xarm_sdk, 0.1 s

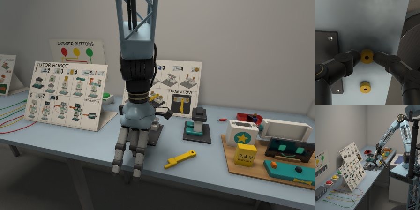R 556 -86 32, 0 0 -100, -95 -30 1, 19, tips 0 -23 175, 30 117 164, 0 19 177, -30 117 163. Base. Camera 246 -341 369, 78 48 -41, 53 -85 0
arm.set_servo_cartesian([555.9, -85.7, 31.7, 179.7, -0.2, -72.4])
arm.set_gripper_position(105)
arm.move_thumb(0.0, -23.2, 175.4)
arm.move_index(30.3, 116.6, 164.0)
arm.move_middle(0.0, 19.0, 177.3)
arm.move_ring(-30.3, 117.4, 163.0)
base.move(0.0, 0.0, 0.0)

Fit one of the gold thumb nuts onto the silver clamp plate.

arm.set_servo_cartesian([555.3, -84.9, 50.6, 179.6, -0.2, -72.3])
arm.set_gripper_position(23)
arm.move_thumb(0.0, -14.2, 172.2)
arm.move_index(30.3, 108.6, 169.0)
arm.move_middle(0.0, 4.0, 172.4)
arm.move_ring(-30.3, 109.4, 169.0)
